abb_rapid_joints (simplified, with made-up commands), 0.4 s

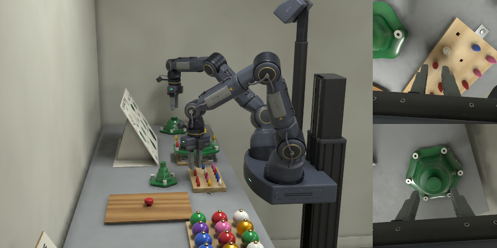R joints 1 41 -68 59 27 84 -36, 459 -550 983, 0 0 -100, -34 -94 0, 54. L joints -8 22 4 107 -25 57 -33, 425 172 912, 0 0 -100, -86 -50 0, 23. Torso joints 452. Base. Camera 605 1850 1524, -8 -96 -26, -100 9 0
T_ROB_R: MoveAbsJ [1.5,41.0,-68.0,58.8,27.0,83.9,-35.8], v10, fine, tool0;
T_ROB_R: g_MoveTo 54.0;
T_ROB_L: MoveAbsJ [-8.4,22.3,3.6,107.2,-25.1,57.1,-33.0], v10, fine, tool0;
T_ROB_L: g_MoveTo 23.5;
Set_torso [452.3];
Set_base [0.0,0.0,0.0];

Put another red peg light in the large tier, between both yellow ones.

T_ROB_R: MoveAbsJ [1.4,40.9,-68.0,58.9,27.0,83.8,-35.8], v10, fine, tool0;
T_ROB_L: MoveAbsJ [-7.7,25.0,2.7,109.2,-26.5,52.4,-32.3], v80, fine, tool0;
